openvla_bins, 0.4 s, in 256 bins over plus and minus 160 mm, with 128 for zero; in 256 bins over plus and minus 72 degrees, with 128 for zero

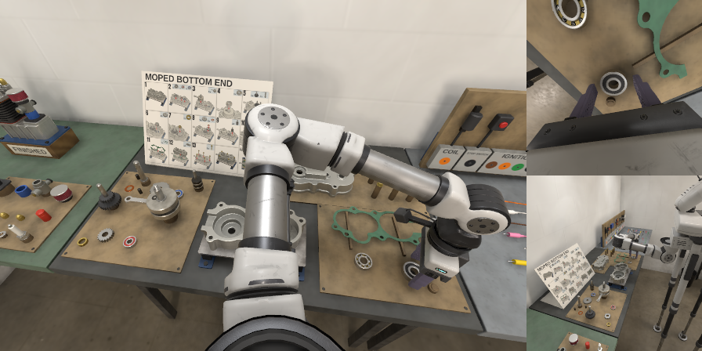R 350 214 547, 0 71 70, 46 -62 63, 65. Base. Camera 1388, 0 -70 -71

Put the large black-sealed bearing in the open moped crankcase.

128 129 129 128 128 128 150 128 128 128
